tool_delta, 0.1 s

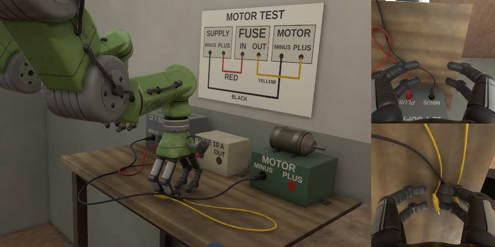R -7 335 792, 5 100 -4, -67 0 -74, 22, tips 18 -19 130, 18 19 131, -18 19 130, -18 -19 131. L -196 252 1076, 0 100 0, -66 0 75, 50, tips 18 33 132, 18 -33 132, -18 -33 132, -18 33 132. Base. Camera 336, 1 21 98, 100 -4 0

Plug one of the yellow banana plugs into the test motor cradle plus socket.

R501500505500500500501t500499500i500501500m500501501r500500500 L500500500t501500500i500499499m500500501r500500500 B500500500
